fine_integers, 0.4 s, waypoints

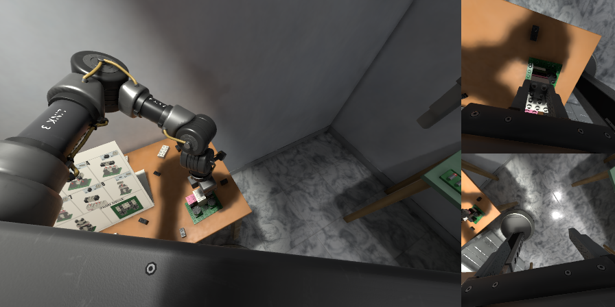R 370 -351 521, 0 0 -100, 18 -98 0, 110. L 370 122 111, 0 0 -100, -80 -60 0, 30. Camera 120 6 736, 55 6 -83, 10 -99 0
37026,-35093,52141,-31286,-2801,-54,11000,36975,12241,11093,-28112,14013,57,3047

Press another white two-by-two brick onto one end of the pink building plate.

37056,-35043,52130,-31291,-2778,-48,11000,36880,12221,10037,-28108,13993,10,47
